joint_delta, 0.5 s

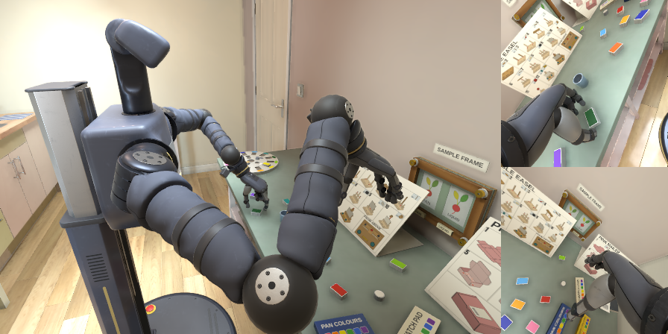R joints 70 58 -41 116 64 -98 44, 521 -283 291, 0 0 -100, 100 0 0, 96, tips 15 -12 123, 21 106 124, 4 106 125, -13 107 122, -28 104 102. L joints 70 60 -101 136 31 -56 60, 390 140 35, 0 0 -100, -84 54 0, 35, tips 15 -12 125, 15 -81 125, 6 -43 74, -10 -40 66, -22 -39 59. Torso joints 571. Base. Camera 158 -736 604, 21 89 -41, 97 -24 -2

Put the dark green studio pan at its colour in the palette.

L474491498486466500521487t500491500i500509500m500500500r500500500l500500500 B500500500
